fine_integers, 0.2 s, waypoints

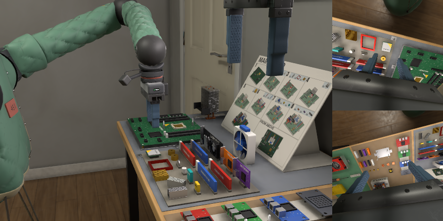R 577 -593 360, 0 0 -100, 0 100 0, 110. L 544 -70 114, 0 0 -100, 0 100 0, 54. Base. Camera 324 -1054 435, 25 93 -28, 97 -26 -2
57723,-59252,36047,-1,-31400,-19,11000,54384,-7049,11438,-49,31394,47,5424,0,0,0

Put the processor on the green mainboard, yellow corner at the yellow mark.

57762,-59233,36030,1,-31401,-20,11000,54117,-7366,6886,-34,31381,1,5424,5,0,1
